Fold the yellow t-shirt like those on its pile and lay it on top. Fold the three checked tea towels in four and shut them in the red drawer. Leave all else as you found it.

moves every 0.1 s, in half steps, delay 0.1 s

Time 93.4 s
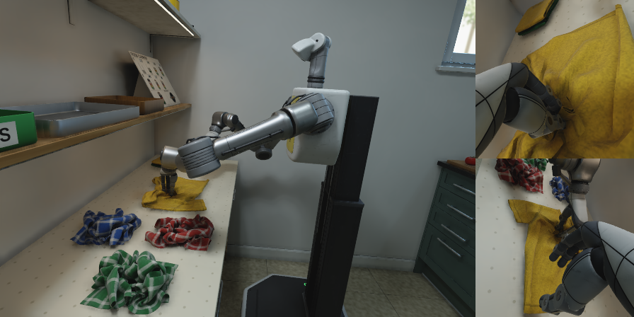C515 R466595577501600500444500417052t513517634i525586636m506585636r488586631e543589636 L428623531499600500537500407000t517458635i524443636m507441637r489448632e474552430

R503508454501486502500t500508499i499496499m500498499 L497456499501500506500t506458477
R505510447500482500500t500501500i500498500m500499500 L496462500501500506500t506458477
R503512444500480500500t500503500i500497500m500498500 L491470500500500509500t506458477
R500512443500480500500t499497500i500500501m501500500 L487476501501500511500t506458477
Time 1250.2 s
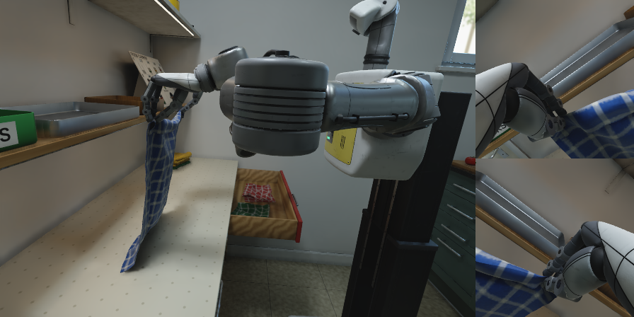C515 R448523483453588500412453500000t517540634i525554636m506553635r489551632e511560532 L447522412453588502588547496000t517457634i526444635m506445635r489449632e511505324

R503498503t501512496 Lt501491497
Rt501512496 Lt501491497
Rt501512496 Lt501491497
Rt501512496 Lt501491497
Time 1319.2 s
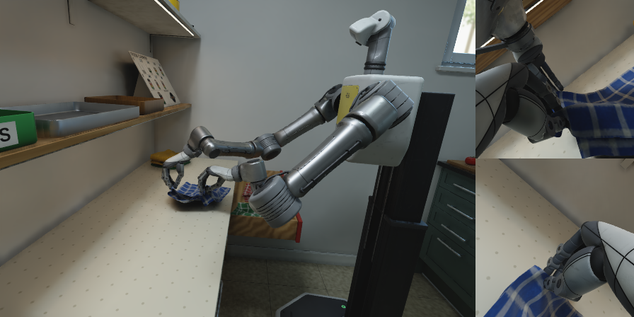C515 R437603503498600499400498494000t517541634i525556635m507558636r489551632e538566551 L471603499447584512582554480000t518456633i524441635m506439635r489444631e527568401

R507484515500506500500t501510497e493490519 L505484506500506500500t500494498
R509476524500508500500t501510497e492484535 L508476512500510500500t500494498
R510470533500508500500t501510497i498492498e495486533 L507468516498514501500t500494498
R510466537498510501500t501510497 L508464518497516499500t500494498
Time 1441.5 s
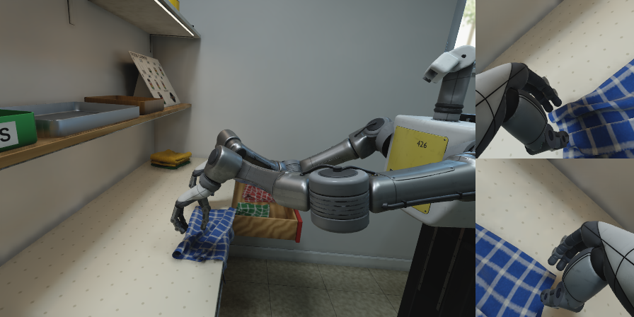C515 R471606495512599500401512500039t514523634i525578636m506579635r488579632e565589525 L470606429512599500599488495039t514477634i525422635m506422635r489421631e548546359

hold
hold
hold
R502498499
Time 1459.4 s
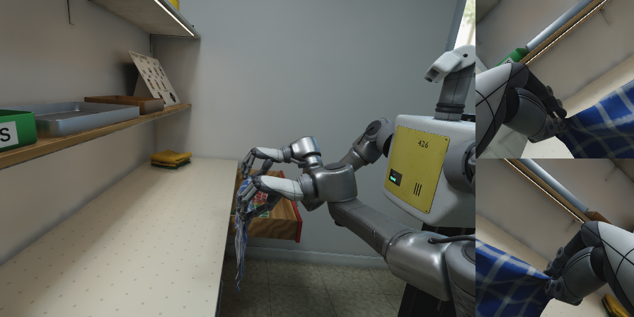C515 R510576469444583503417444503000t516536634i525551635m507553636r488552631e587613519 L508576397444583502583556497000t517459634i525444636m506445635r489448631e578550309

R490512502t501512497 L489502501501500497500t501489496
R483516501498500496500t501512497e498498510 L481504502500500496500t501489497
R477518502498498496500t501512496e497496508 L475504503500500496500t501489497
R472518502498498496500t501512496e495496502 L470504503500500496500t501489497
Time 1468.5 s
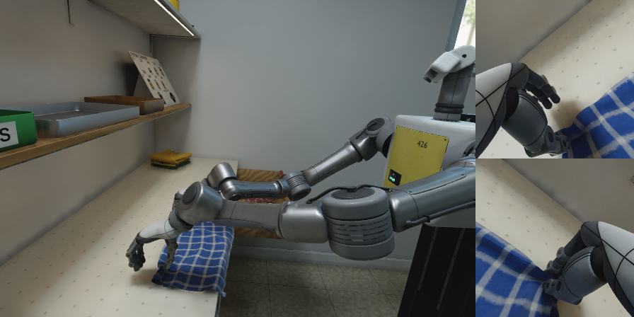C515 R453623469479598500402479504000t516536634i525551635m507554637r488552631e566597507 L449617398492600500599508494053t513484634i525414635m507415635r488414631e552551347

Rt501512497 L496516500501500511500
Rt501512496 L500518500
Rt501512496 L503516501
Rt501512496 L503512501501500502500
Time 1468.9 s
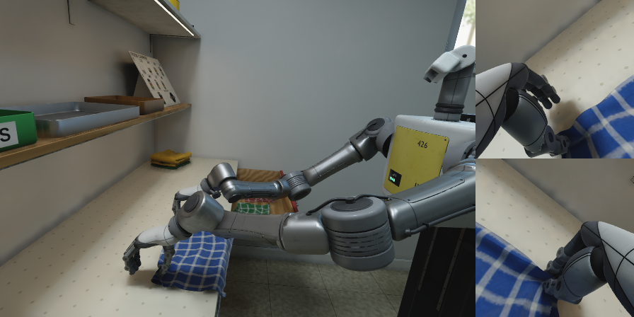C515 R453623469479598500402479504000t516536634i525551635m507554637r488552631e566597507 L447621398485599501599515494053t513484634i525414635m507415635r488414631e553556348

Rt501512497
Rt501512497
Rt501512497
Rt501512496
Rt501512496
Rt501512496 L503500501
Rt501512497 L503502501
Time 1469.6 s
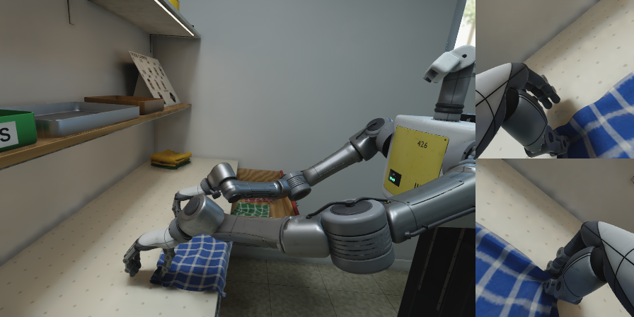C515 R453623469479598500402479504000t516536634i525551635m507554637r488552631e566597507 L447622398485599501599515494053t513484634i525414635m507415635r488414631e554557348

Rt501512497 L502502499
Rt501512497 L502502499
Rt501512496 L503502501
Rt501512496 L503502501
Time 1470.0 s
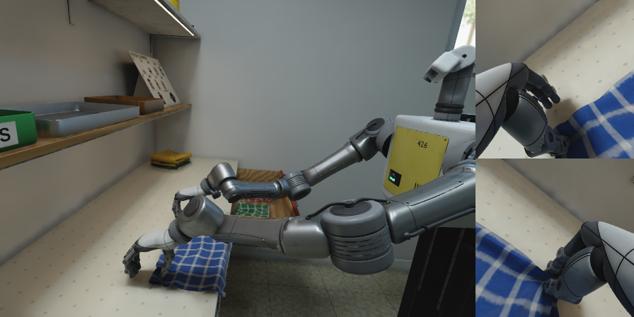C515 R453623469479598500402479504000t516536634i525551635m507554637r488552631e566597507 L447623398485599501599515494053t513484634i525414635m507415635r488414631e554558348

Rt501512496 L503502501
Rt501512497 L504502500
Rt501512497 L509502500
Rt501512497 L513504500
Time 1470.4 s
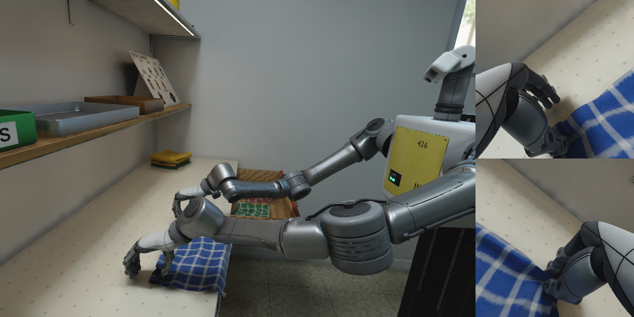C515 R453623469479598500402479504000t516536634i525551635m507554637r488552631e566597507 L447624398485599501599515494053t513484634i525414635m507415635r488414631e554558348

Rt501512497 L518504501
Rt501512496 L524504500t499503500
Rt501512496 L526506499t499505500
Rt501512496 L526506499
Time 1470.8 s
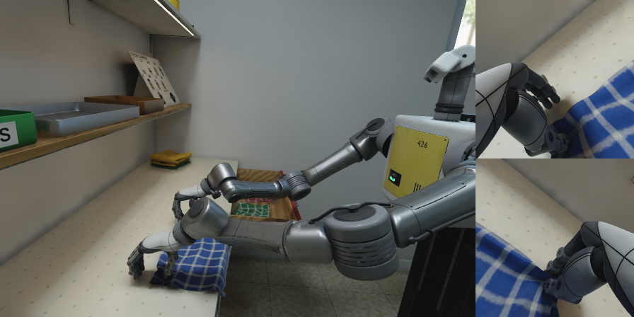C515 R453623469479598500402479504000t516536634i525551635m507554637r488552631e566597507 L450624398485599501599516495049t514480634i525414635m507415635r488414631e555559345

Rt501512497 L526506499t499508501
Rt501512497 L526506499t498509501
Rt501512497 L522506501t498510501
Rt501512496 L517508499t498511501
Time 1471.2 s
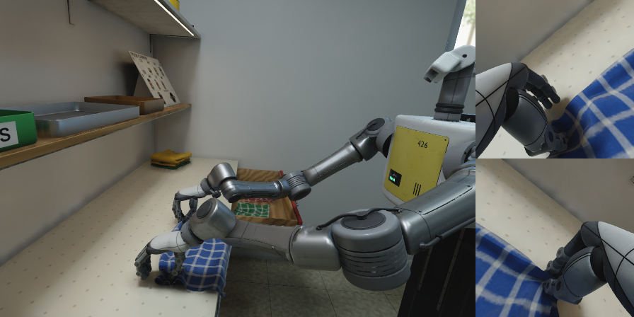C515 R453623469479598500402479504000t516536634i525551635m507554637r488552631e566597507 L455624398484599501599516494048t514479633i525414635m507415635r488414631e557560341

Rt501512496 L511508499t498512501
Rt501512496 Lt498513501
Rt501512497 Lt498514500
Rt501512497 L504508500t498514500
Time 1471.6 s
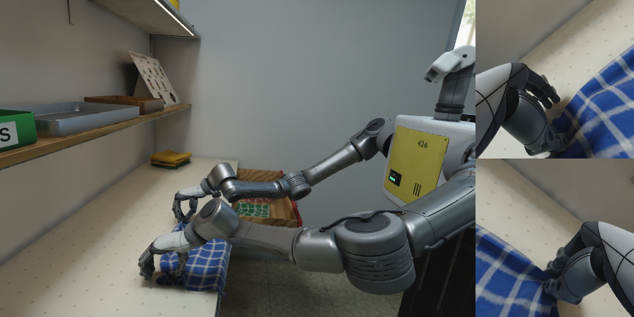C515 R453623469479598500402479504000t516536634i525551635m507554637r488552631e566597507 L457624398485599501599515494049t514480634i525414635m507415635r488414631e557560340

Rt501512497 Lt498515500
Rt501512496
Rt501512496 Lt498513500
Rt501512496
Rt501512497
Rt501512497 L506508499
Rt501512497 L511508499
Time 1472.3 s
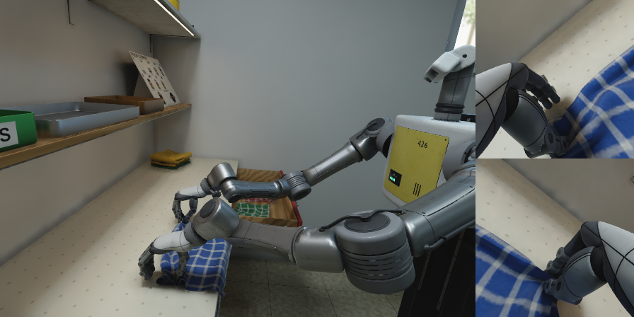C515 R453623469479598500402479504000t516536634i525551635m507554637r488552631e566597507 L456624398485599501599515494053t513484634i525414635m507415635r488414631e557560340

Rt501512496 L517506499
Rt501512496 L524506500t498511501
Rt501512496 L526508499
Rt501512497 L522508499
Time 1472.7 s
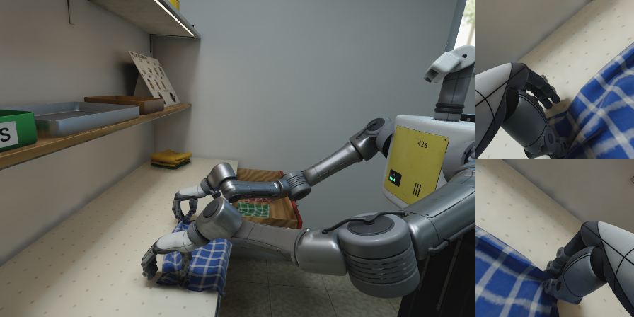C515 R453623469479598500402479504000t516536634i525551635m507554637r488552631e566597507 L459624398485599501599515494056t512487634i525414635m507415635r488414631e558560338

Rt501512497 L515510500t499508500
Rt501512497
Rt501512497
Rt501512496
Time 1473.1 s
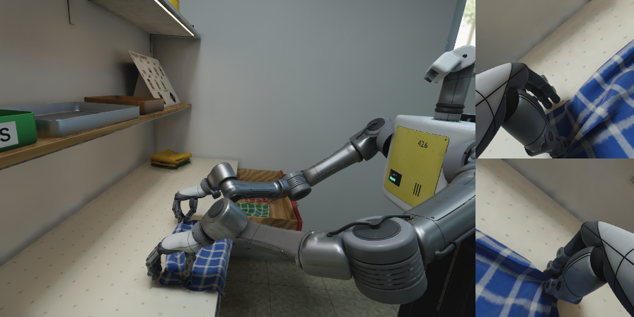C515 R453623469479598500402479504000t516536634i525551635m507554637r488552631e566597507 L461624398485599501599515494054t513485635i525414635m507415635r488414631e559560337

Rt501512496 Lt499508499
Rt501512496 L504508500499500498500
Rt501512497 L504510500499500494500
Rt501512497 L503508501500500491500
Rt501512497 L503508501499500489500t499507500
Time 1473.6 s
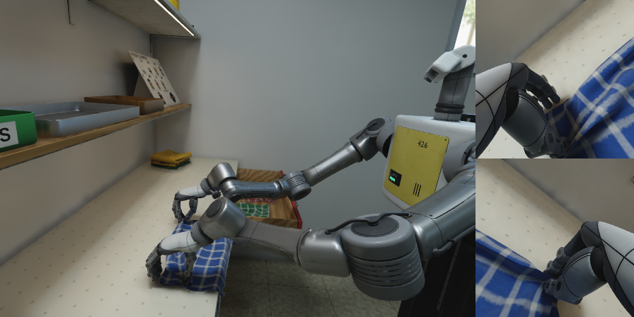C515 R453623469479598500402479504000t516536634i525551635m507554637r488552631e566597507 L462624398488599501599512494054t513485634i525414635m507415635r488414631e559559337

Rt501512496 L500506500499500489500
Rt501512496 L500506500499500487500
Rt501512496 L502504499499500492500t499505500
Rt501512497 L503502501500500496500t499503501
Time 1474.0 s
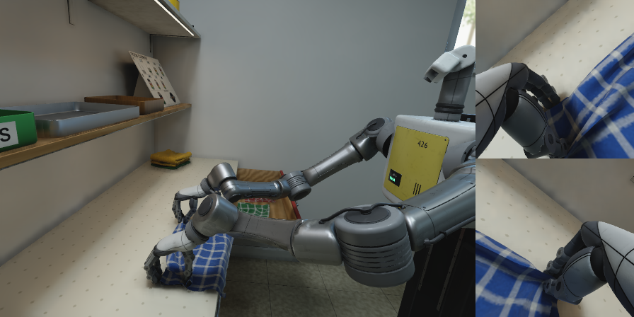C515 R453623469479598500402479504000t516536634i525551635m507554637r488552631e566597507 L461625398497600500600503494058t512488634i525414635m507415635r488414631e557556340

Rt501512497
Rt501512497 L503502501t500500501
Rt501512496
Rt501512496 Lt500499500
Rt501512496
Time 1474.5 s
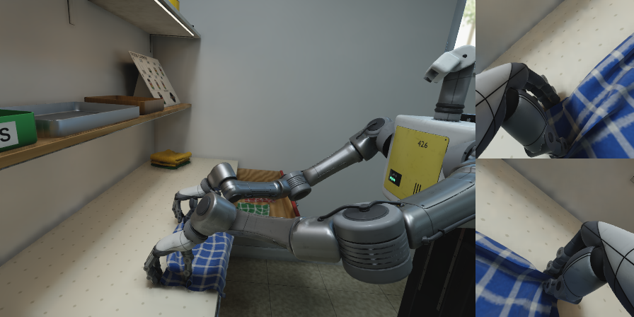C515 R453623469479598500402479504000t516536634i525551635m507554637r488552631e566597507 L461625398499600500600501494057t512488634i525414635m507415635r488414631e556556341

Rt501512497 Lt500498499
Rt501512497 Lt500497499
Rt501512497 Li500503500m500503500r500503500
Rt501512496 L503502501t501494500i500506500m500506500r500507500
Rt501512496 Lt501491500i500509500m500509500r500510500
Rt501512496 Lt502488500i500510500m500510500r500511500
Rt501512497 Lt502488500i500511500m500511500r500511500
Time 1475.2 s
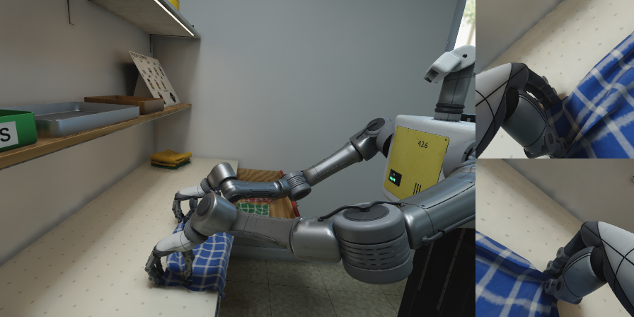C515 R453623469479598500402479504000t516536634i525551635m507554637r488552631e566597507 L462625398499600500600501494049t513486634i525420635m507421635r488421632e556556341

Rt501512497 Lt502488500i500511500m500511500r500511500
Rt501512497 L500504500t500501500i500511500m500511500r500506500
Rt501512497 L500506500t501493499i500502499m500501499r500504500
Rt501512496 Lt501485497i499505498m500502499r500504500
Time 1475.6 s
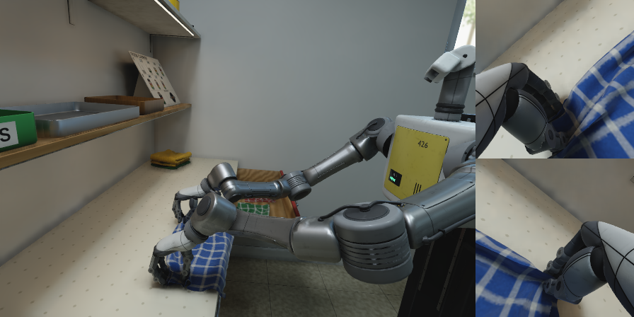C515 R453623469479598500402479504000t516536634i525551635m507554637r488552631e566596507 L462625398499600500600501494029t514479634i525434635m507434635r489434632e556556341

Rt501512496 Lt502477495i499507497m500502498r500504500
Rt501512496 Lt502479496
Rt501512497 Lt501486497m500503499r500502500
Rt501512497 Lt500492498i500503499m500503500r500503500
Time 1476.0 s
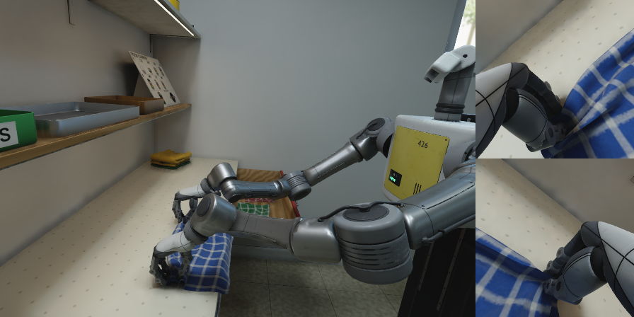C515 R453623469479598500402479504000t516536634i525551635m507554637r488552631e566597507 L462626398499600500600501494009t516464632i524441633m507437633r489438632e556556341

Rt501512497 Lt500492498i500504500m500503500
Rt501512496 L501504502t500491498m500504500r500503500
Rt501512496 Lt500491498i499504499r500503499
Rt501512496 Lt500489498i499505499m499505499r500504499
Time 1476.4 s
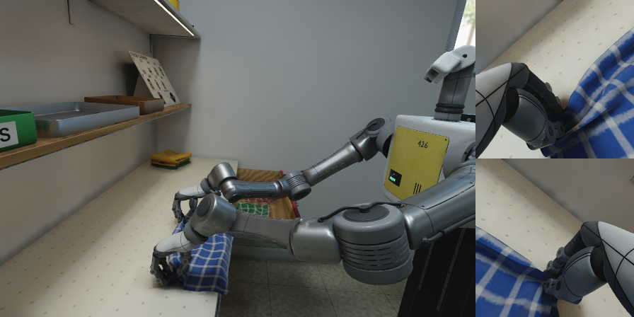C515 R453623469479598500402479504000t516536634i525551635m507554637r488552631e566597507 L462626398499600500600501494006t516463632i524442633m507439634r489440632e556556341

Rt501512497 L503506501t500489497i499506499m499505499
Rt501512497 Lt500488497r500503500
Rt501512497 Lt501487496i499506498m500506498r500503500
Rt501512496 L503506501t501487496i499507498r500504500
Rt501512496 Lt501487496m500506498
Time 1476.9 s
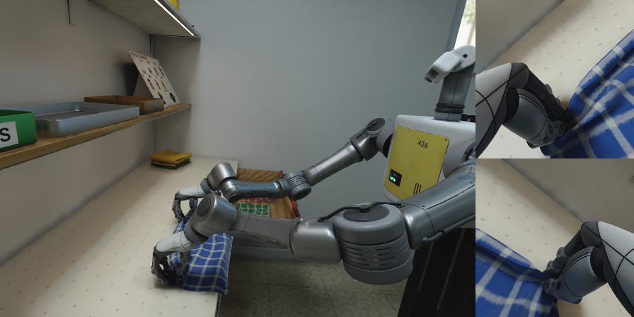C515 R453623469479598500402479504000t516536634i525551635m507554637r488552631e566596507 L462626398499600500600501494004t517463633i524444634m506441635r488444632e556556341

Rt501512496 L503504501t501488497
Rt501512497 Lt501489497i500506498
Rt501512497 L502506499t500491498i500505498m500505499r500503499
Rt501512497 Lt500493499i500504499
Rt501512496 Lt500495499i499503499m500504499
Rt501512496 Lt500496500
Rt501512496 Lt500497500i500502500
Rt501512497 Lt500498500
Rt501512497
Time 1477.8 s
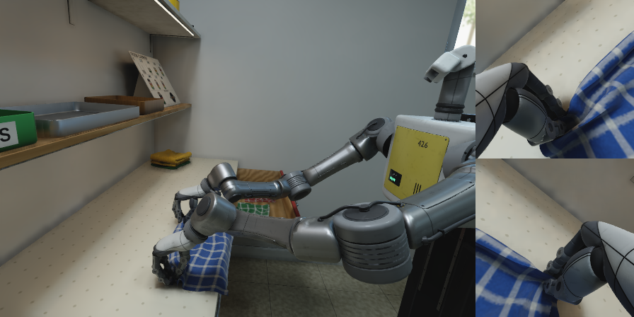C515 R453623469479598500402479504000t516536634i525551635m507554637r488552631e566597507 L461625398499600500600501494004t516463634i525444635m507442636r488447632e556556341

Rt501512497 Lt500497499i499503499m500504499
Rt501512497 Lt501492498i499505498m500505498
Rt501512496 Lt501488497i498507498m499506498
Rt501512496 Lt501488497
Rt501512496 Lt501488496i499507497m499506497
Rt501512497 Lt501488496i499508497m500507497
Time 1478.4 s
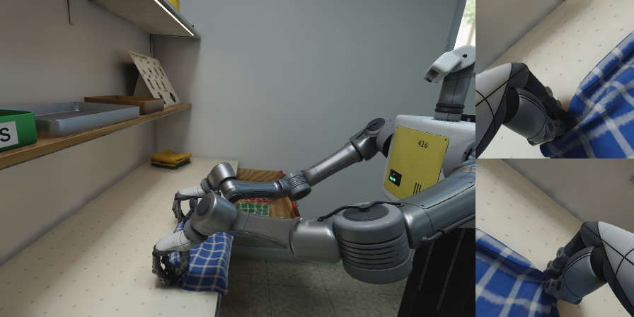C515 R453623469479598500402479504000t516536634i525551635m507554637r488552631e566596507 L461625398499600500600501494003t516463634i525445635m506443636r488447632e556556341

Rt501512497 Lt501487496
Rt501512497 Lt501487497
Rt501512496 Lt501487496
Rt501512496 Lt501487496
Rt501512496 L502498499t501487496
Rt501512497 L502496499499500503500t501487496
Rt501512497 L500490500499498507500t501487496
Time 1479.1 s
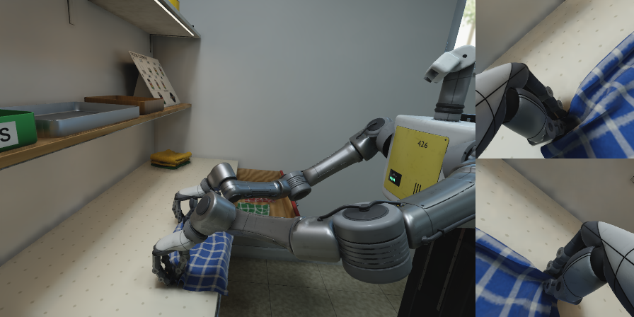C515 R453623469479598500402479504000t516536634i525551635m507554637r488552631e566597507 L461625398499600500600502494002t516463634i525445636m507444636r488447632e556556341

Rt501512497 L497480499500498509500t501487496
Rt501512496 L494472501500500509500t501488497
Rt501512496 L494472501500500509500t501488497
Rt501512496 L496476502501500506500t501488497r500501500
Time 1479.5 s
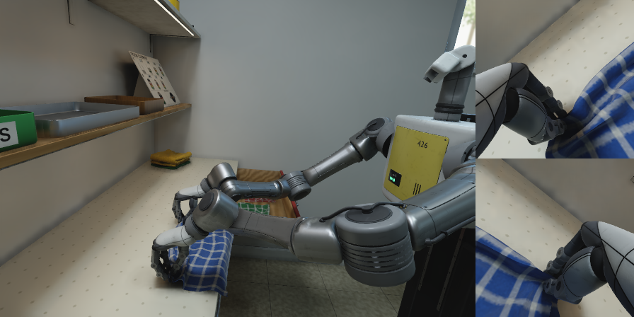C515 R453623469479598500402479504000t516536634i525551635m507554637r488552631e566597507 L460621398492600500600508494000t516462634i525446636m507445636r488448631e557556340

Rt501512497 L498482501500500504500t501488496m499505498
Rt501512497 L498486501t501488496i498508497
Rt501512497 L500494500501500502500t501488496
Rt501512496 Lt501488496
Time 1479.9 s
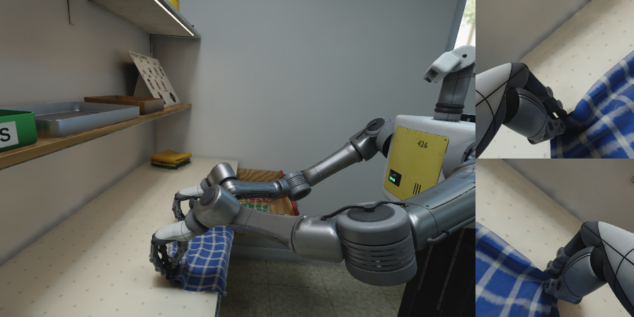C515 R453623469479598500402479504000t516536634i525551635m507554637r488552631e566597507 L459618398490599500599510495000t517462634i525445636m506445636r488448632e557555339

Rt501512496 L503498501t501488496
Rt501512496 Lt501488496
R504494500t501512497 L503496501t501488496
R509488500t501512497 L503492501499500503500t501488496
R514478502501500502500t501512497 L504484500501500506500t501488496
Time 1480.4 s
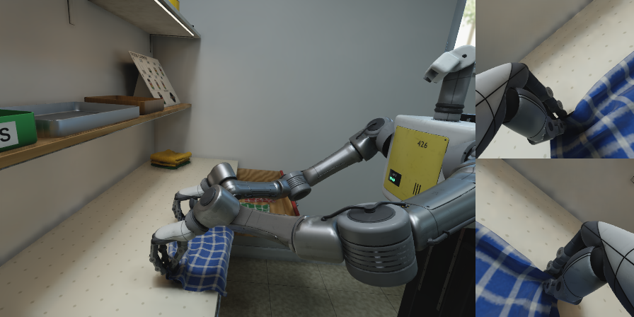C515 R453622469479598500402479504000t516536634i525551635m507554637r488552631e566597507 L459617398489599500599511495000t516462634i525446636m506446636r488448632e557555339

R518468501t501512496 L506478499501498508500t501488496
R521462502500500504500t501512496 L508474499501498508500t501488497m500505498
R522460501t501512496 L510472498500500509500t501488497
R525460502499500503500t501512497 L511470499501500511500t501487496e505494487
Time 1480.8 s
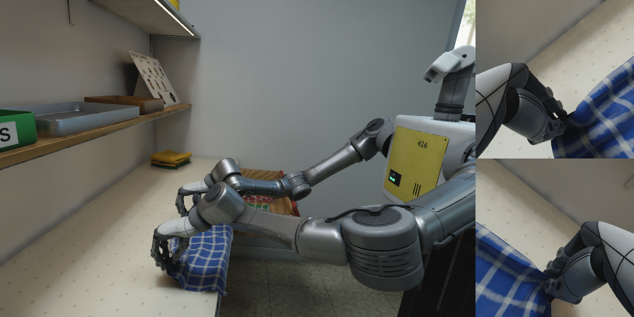C515 R456617469477597501403477504000t516536634i525551635m507554637r488552631e567598509 L459613398484599501599516496000t516462634i525446636m506446636r488448632e558555336

R527460501500500504500t501512497 L511470499501500511500t501487496
R529462500t501512496 L513470499501498511500t501487496
R529462500502500504500t501512496 L513470500501498508500t501487496
R529462500502500504500t501512496 L515470500501500508500t501487496
